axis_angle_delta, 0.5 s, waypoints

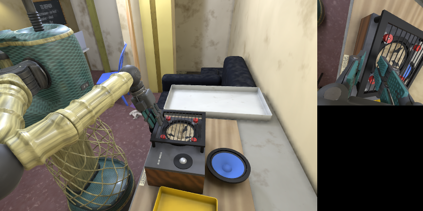R 615 -90 1055, 37 3 -93, 93 8 37, 31. Base. Camera 854 -664 1551, -30 78 -56, 95 31 -8

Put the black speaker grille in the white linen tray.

position: 0.3 0.0 -0.7
